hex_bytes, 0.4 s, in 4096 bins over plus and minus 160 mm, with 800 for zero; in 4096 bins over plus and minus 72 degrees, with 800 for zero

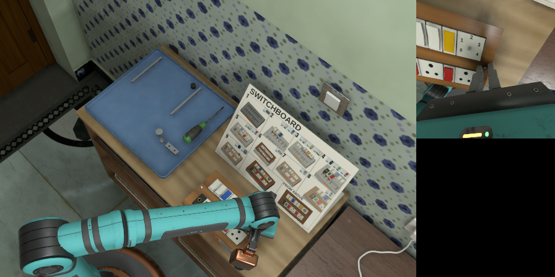R 144 1438 435, 0 100 0, 96 0 -28, 12. Camera 1500, 0 88 47, 100 0 0

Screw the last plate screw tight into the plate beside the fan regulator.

8078047FA80A8062CCE39
